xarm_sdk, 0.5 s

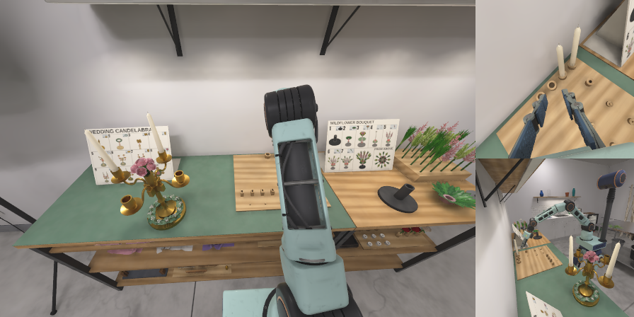R 736 -135 168, 41 -26 -87, -53 -85 0, 38. Base. Camera 5 131 676, 76 -3 -64, -4 -100 0
arm.set_servo_cartesian([736.2, -135.0, 168.2, -179.8, -29.1, -32.1])
arm.set_gripper_position(232)
base.move(0.0, 0.0, 0.0)

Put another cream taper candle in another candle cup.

arm.set_servo_cartesian([759.0, -188.2, 146.2, -179.7, -30.3, -39.4])
